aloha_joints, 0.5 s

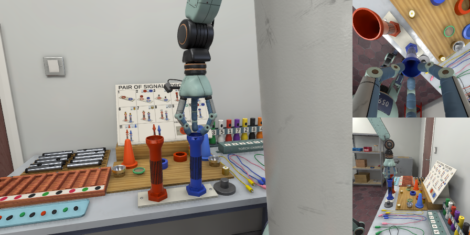R joints 0 15 126 1 31 86, 363 -1 203, 0 1 -100, 4 -100 -1, 31, tips 0 -24 146, 20 12 146, -20 11 147. Torso joints 272. Base. Camera -134 303 351, 88 -43 -19, -45 -89 -3
[0.008, 0.257, 2.206, 0.018, 0.540, 1.503, 0.22, 0.000, -0.024, 0.146, 0.020, 0.012, 0.146, -0.020, 0.011, 0.147, 0.272, 0.000, 0.000, 0.000]

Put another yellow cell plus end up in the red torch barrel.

[0.008, 0.247, 2.183, 0.017, 0.573, 1.492, 0.24, 0.000, -0.025, 0.146, 0.022, 0.012, 0.146, -0.022, 0.013, 0.146, 0.272, 0.000, 0.000, 0.000]
